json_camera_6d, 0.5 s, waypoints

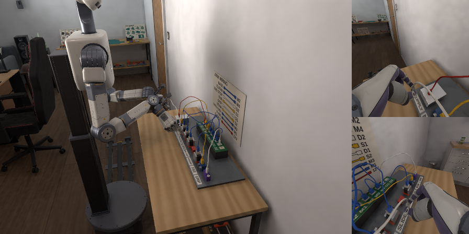R 19 74 1338, 57 62 54, 32 44 -84, 1, tips 15 36 124, 16 59 126, 7 45 64, -10 42 57, -21 41 52. L -57 -73 1616, 60 67 44, 13 47 -88, 2, tips 15 -35 124, 16 -58 126, 7 -45 64, -10 -42 57, -22 -41 51. Base. Camera 850, -4 -88 -48
{"right": {"position": [0.019, 0.074, 1.338], "rotation": [0.755, -0.654, -0.056, 0.318, 0.439, -0.840], "gripper": 0.001, "thumb": [0.015, 0.036, 0.124], "index": [0.016, 0.059, 0.126], "middle": [0.007, 0.045, 0.064], "ring": [-0.010, 0.042, 0.057], "little": [-0.021, 0.041, 0.052]}, "left": {"position": [-0.057, -0.073, 1.616], "rotation": [0.788, -0.584, -0.196, 0.127, 0.466, -0.876], "gripper": 0.002, "thumb": [0.015, -0.035, 0.124], "index": [0.016, -0.058, 0.126], "middle": [0.007, -0.045, 0.064], "ring": [-0.010, -0.042, 0.057], "little": [-0.022, -0.041, 0.051]}, "base": [0.000, 0.000, 0.000]}

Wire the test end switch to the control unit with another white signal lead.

{"right": {"position": [0.020, 0.076, 1.335], "rotation": [0.755, -0.653, -0.059, 0.319, 0.444, -0.838], "gripper": 0.001, "thumb": [0.016, 0.046, 0.121], "index": [0.017, 0.049, 0.123], "middle": [0.007, 0.045, 0.064], "ring": [-0.011, 0.042, 0.057], "little": [-0.021, 0.040, 0.052]}, "left": {"position": [-0.057, -0.072, 1.612], "rotation": [0.788, -0.583, -0.198, 0.127, 0.470, -0.874], "gripper": 0.000, "thumb": [0.015, -0.042, 0.123], "index": [0.017, -0.051, 0.124], "middle": [0.007, -0.045, 0.063], "ring": [-0.010, -0.042, 0.057], "little": [-0.021, -0.040, 0.052]}, "base": [0.000, -0.106, 0.000]}
